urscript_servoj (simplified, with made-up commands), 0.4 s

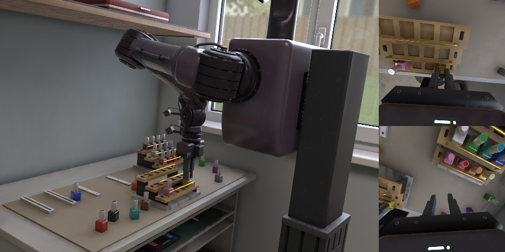R joints 108 34 -125 96 -65 12 -66, 506 -189 118, 0 0 -100, 58 -81 0, 29. L joints 100 1 -115 102 -64 4 19, 363 -48 82, 0 0 -100, 15 -99 0, 13. Torso joints 746. Base. Camera -401 857 470, 64 -75 -18, -74 -66 9
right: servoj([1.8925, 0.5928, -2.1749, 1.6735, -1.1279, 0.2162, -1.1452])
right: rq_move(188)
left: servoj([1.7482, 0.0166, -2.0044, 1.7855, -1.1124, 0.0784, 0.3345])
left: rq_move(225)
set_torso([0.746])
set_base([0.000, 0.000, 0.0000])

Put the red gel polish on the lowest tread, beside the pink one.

right: servoj([1.8930, 0.5933, -2.1747, 1.6747, -1.1283, 0.2160, -1.1448])
left: servoj([1.7470, 0.0173, -2.0053, 1.7852, -1.1114, 0.0781, 0.3340])
left: rq_move(201)
